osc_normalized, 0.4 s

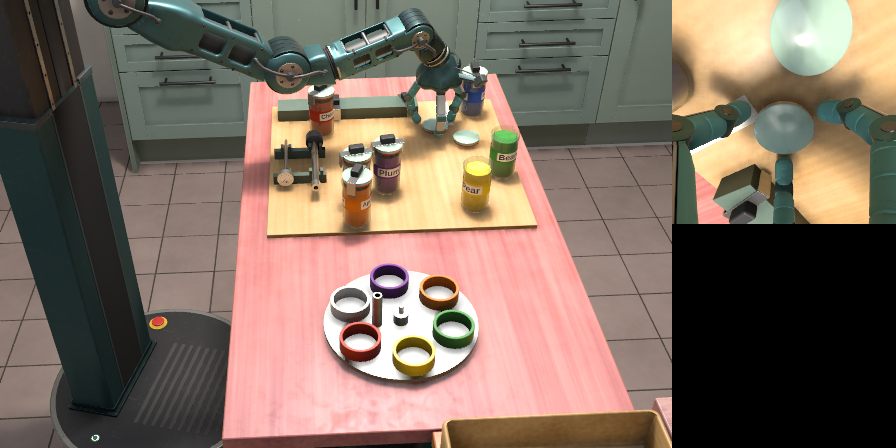R 616 303 30, 0 0 -100, -71 -71 1, 66, tips 0 -41 152, 36 21 152, -36 21 152. Base. Camera 757 -1255 962, -18 77 -61, 98 22 -2

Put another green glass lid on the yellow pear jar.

[0.001, 0.001, -0.032, 0.000, 0.000, 0.000, 0.10, 0.000, 0.000, 0.000, 0.000, 0.000, 0.000, 0.000, 0.000, 0.000, 0.000, 0.000, 0.000]
